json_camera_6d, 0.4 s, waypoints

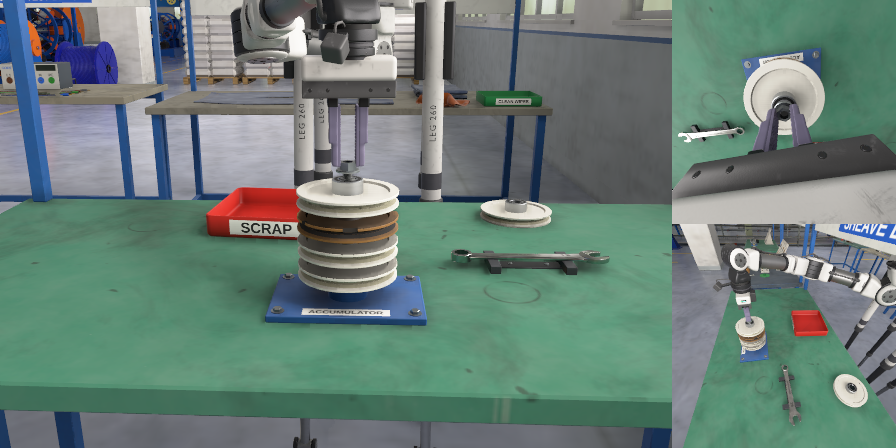R 15 -85 801, 0 95 30, -100 2 -4, 18. Base. Camera 358, -1 -95 -30
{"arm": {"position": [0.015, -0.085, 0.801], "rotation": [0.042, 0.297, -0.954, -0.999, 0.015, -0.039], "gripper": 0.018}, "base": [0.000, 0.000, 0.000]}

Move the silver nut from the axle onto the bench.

{"arm": {"position": [0.016, -0.107, 0.797], "rotation": [0.084, 0.305, -0.948, -0.996, 0.030, -0.079], "gripper": 0.000}, "base": [0.000, 0.000, 0.000]}
